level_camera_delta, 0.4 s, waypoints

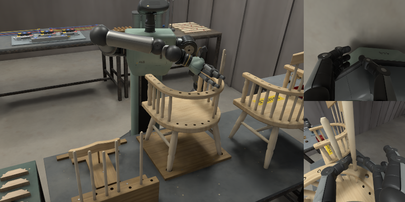R 323 479 1133, 92 36 -16, -17 -1 -99, 7, tips 0 -14 145, 23 78 145, 0 11 146, -23 78 145. L 268 1354 1842, -2 100 -1, 13 0 -99, 20, tips 0 20 145, 23 -18 146, 0 -18 146, -23 -18 146. Base. Camera 1566, 1 48 88, 100 -3 0

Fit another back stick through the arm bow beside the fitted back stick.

R500514500500500500501t500499500i500500500m500501500r500500500 L500500500500500500501t500500500i500499500m500499500r500499500 B500500500
